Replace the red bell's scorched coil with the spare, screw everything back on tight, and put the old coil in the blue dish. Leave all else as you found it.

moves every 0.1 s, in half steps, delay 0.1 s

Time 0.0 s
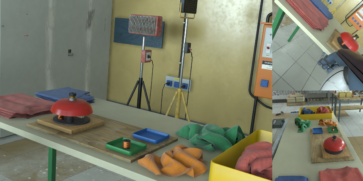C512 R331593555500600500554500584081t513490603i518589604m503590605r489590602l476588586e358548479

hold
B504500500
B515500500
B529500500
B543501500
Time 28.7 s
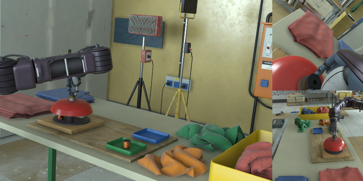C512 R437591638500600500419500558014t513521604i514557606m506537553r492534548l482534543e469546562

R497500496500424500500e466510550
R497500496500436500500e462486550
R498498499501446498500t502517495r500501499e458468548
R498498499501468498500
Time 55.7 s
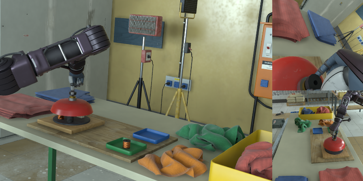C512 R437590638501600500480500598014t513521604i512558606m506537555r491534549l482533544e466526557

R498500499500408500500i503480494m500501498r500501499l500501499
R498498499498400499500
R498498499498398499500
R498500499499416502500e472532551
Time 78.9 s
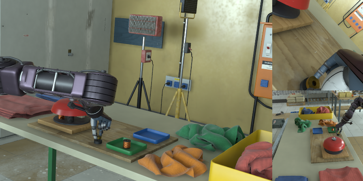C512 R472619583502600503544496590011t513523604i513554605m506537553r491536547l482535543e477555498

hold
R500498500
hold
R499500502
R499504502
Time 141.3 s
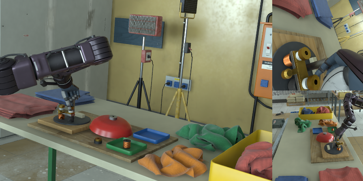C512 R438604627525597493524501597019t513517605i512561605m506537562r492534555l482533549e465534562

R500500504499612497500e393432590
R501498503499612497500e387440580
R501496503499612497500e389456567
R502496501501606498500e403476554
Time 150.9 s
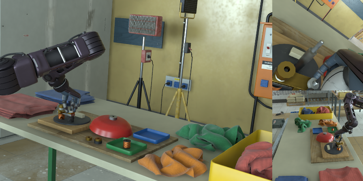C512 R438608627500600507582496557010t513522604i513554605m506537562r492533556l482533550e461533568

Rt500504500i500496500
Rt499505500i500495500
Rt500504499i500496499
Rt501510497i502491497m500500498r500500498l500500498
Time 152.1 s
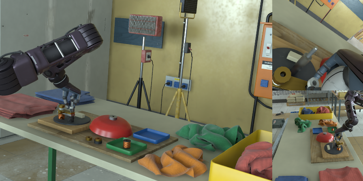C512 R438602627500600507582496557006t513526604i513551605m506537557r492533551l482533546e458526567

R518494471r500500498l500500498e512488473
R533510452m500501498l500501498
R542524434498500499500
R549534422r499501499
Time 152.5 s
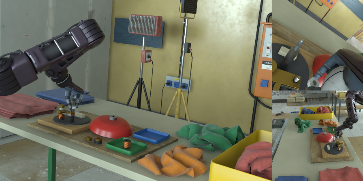C512 R443602620500600507582496557006t513526604i513551605m506537554r492533549l482534544e460522562

R551538418
R552542417
R551544418500500500500
R546542427t502515496r500501499l500501500e545556408
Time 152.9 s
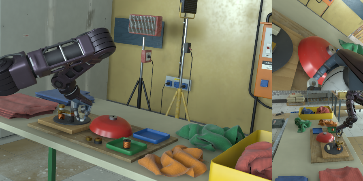C512 R454610603501600506582496557006t513526604i513551605m506538553r491534548l482534543e471528547

R539538437e539566410
R527532453e527560428
R517524473e514546453
R506514489e506528476
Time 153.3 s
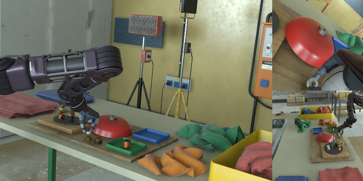C512 R462618591500600507582496557007t513525605i513551605m506538553r492535547l482535543e479540530

hold
hold
R500500500
R500504500
R500508500
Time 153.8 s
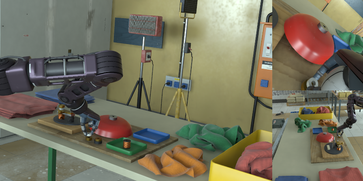C512 R463619590501600506582496557007t513525605i513551605m506538553r492535547l482535543e479544527

R500510500
R502508501501500498500e503514495
hold
hold
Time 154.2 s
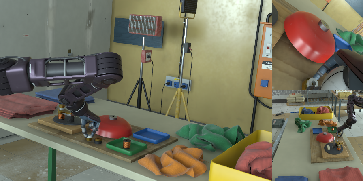C512 R463621590501600507582496557007t513525605i513551605m506538553r492535547l482535543e480545527

R497500501
hold
hold
hold
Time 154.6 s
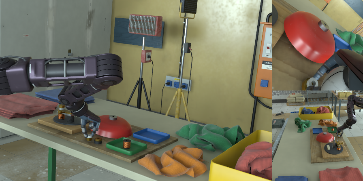C512 R463621590501600507582495557007t514526605i513551605m506538553r492535547l482535543e480546527

hold
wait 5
Rt500515495i502486495r500501499
hold
hold
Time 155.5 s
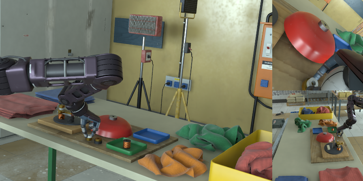C512 R463621590501600507582495557006t513526605i513551605m506538553r492535547l482535543e480546527

Rt500508498i501492498
Rt500501500i500499500
Rt500498500i500502500r500499500
Rt500496500i500503500
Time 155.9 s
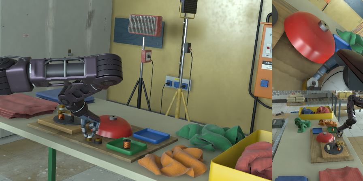C512 R463621590501600507582495557008t513525605i513553606m506538553r492536547l482535543e480546527

Rt500490500i500509500m500500502r500500501l500500501
Rt500487500i500512500m500498503r500499505l500498502
Rt500491500i500509500m500500505r500499504l501498505
Rt500497500i500504500m499500505l500499503
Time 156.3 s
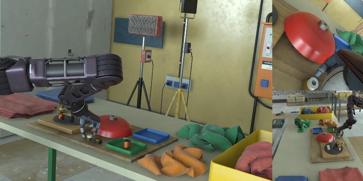C512 R463621590501600507582495557022t513515605i513563606m506537555r492534550l482534544e480546527

Rm499500505r500499503
Rm500499504l500500501
R498498499
R498496499m500500502r500500502l500500501
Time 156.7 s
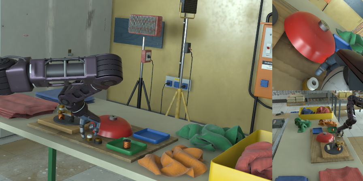C512 R463621590501600507582495557024t513514605i513565606m505536561r492533553l482534547e480546527

R499492502l500500501
R499482502l500500501
R492472502498502499500r500501501l501499502
R475460505495504497500
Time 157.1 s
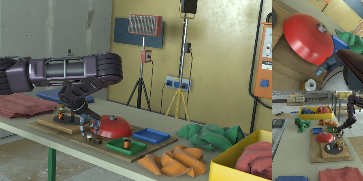C512 R463618590501600507582495556024t513514605i513565606m505536562r492533555l482533549e480545526

R453454516493504496500e484458559
R428454532490506497500e463422607
R415458548488508496500e433400641
R415462561486508492500e405398647
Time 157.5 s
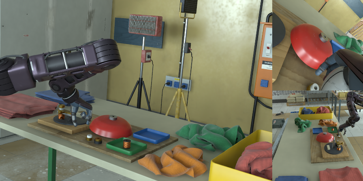C512 R452610594503600501584496554024t513514605i513565606m505536563r492534555l482533550e476536538

R417468574485508494500e382408634
R423474584485510494500e369424616
R433476591487510495500e377452593
R442480598487508495500e401486578
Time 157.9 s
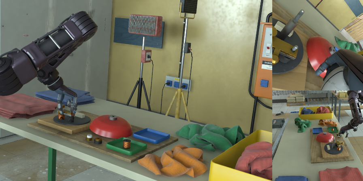C512 R437603610508599491588497548024t513514605i513565606m505536563r492534555l482533550e453517566

R453484600487508495500
R464490592487508495500
R476496578490508497500e461542547
R485502558492506498500
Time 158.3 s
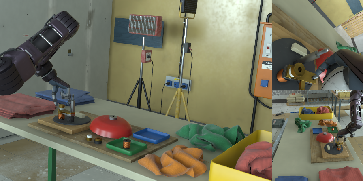C512 R428600629510597480590499543024t513514605i513565606m505536563r492534555l482533550e436518581

R493504535494504499500
hold
hold
hold
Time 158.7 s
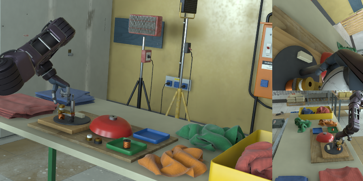C512 R427601636510597476591500540024t513514605i513565606m505536563r492534555l482533550e432524586

hold
hold
R500500500
R501500498
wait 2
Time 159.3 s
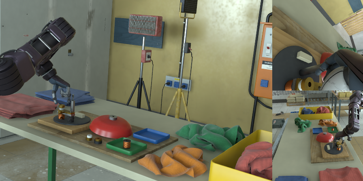C512 R427601636510597476591500540024t513514605i513565606m505536563r492534555l482533550e432524586

R498498499
R498500499t500505500i500495500
R496510498
R496524500t500505500i500494500
R496520500t500505500i500494500
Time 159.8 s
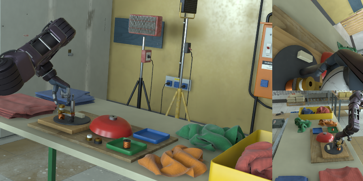C512 R427603635510597476591500540018t513518605i513561606m505536563r492534555l482533550e432524586

Rt500505500i500494500
Rt500505500i500494500
Rt500505500
R498500499500494500500t500510497i501488496m500500499
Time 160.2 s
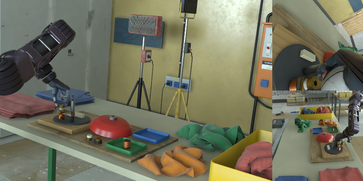C512 R427605636510597476591500541012t513522605i513556606m505536563r492534555l482533550e432526587

R498500499500488500500t502522492i504477491m500500497r500500498l500500498e514504496
R497500496500482500500t504533485i507467483
R496498498501478498500m500500497r500500497
R496498500501472498500t503532485i504468483m500500497l501500498
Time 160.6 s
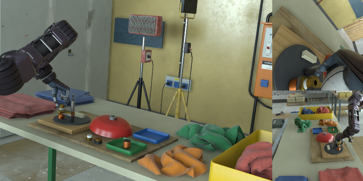C512 R427605635513597478587500549009t514524604i514554605m505537560r492534554l482533548e434526587

R496498498500468500500r500500498
R496498498500464500500m500500497r500500498l501500498e515484485
R498498499500458500500
R496498498500448500500m500500497r500500498l500500498
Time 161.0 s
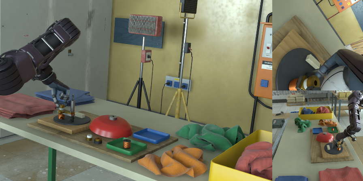C512 R426605635519597482570500571009t514524604i513554605m505537556r492534551l483533546e437523583

R497498496500436500500e557506467
R497500496500418500500m500500498r500500498l500500498e585526452
R497498496500404500500
R498498495500396500500
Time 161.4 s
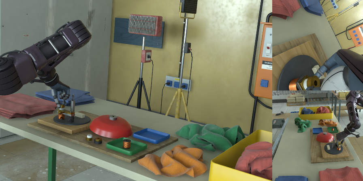C512 R426605635525597494522500598009t514524604i513554605m505537554r492534549l483533544e452526574

R498498495500394500500m500501499r499501499l500501499e569518435
R498500495500402500500e561524442
R501500494499410502500e536510458
R498500495497420501500
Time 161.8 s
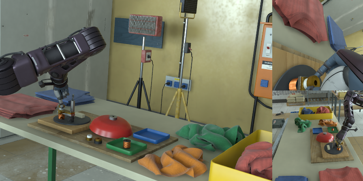C512 R426605635523597512453501588009t514525604i512555605m505538553r491534548l482534543e463529563

R499498497500436500500t501530486r500501499l500501500e495480493
R500498500502452501500
R500498500502456501500e543570480
R500498500500456500500
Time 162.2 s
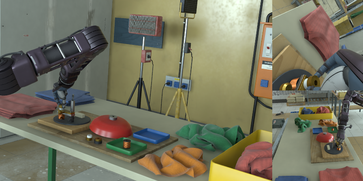C512 R426605635516597520423500563009t514525604i513555605m505538553r491535547l482535543e466532561

R503500499499444497500
R501500498499424497500
R503500499500408500500t501530486i507466482r500501499e497578526
R503500499500398500500
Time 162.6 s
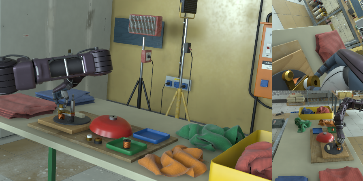C512 R427605635508597524404501527009t514525604i512555605m505538553r491535547l482535543e470545560

R502498501500406500500
R500498500500442500500
hold
hold
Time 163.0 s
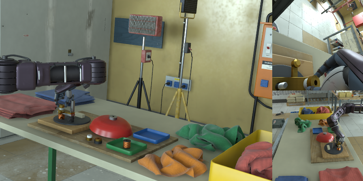C512 R427605635493597525403499475009t514525604i513555605m505538553r492536547l482535543e465555568

R498498499501502498500t500528488i506469485
R497498501501504498500t500513496i503485495
R497498501501510498500t500499500i500501500e504488493
R496498500501524498500t501498500i500503500
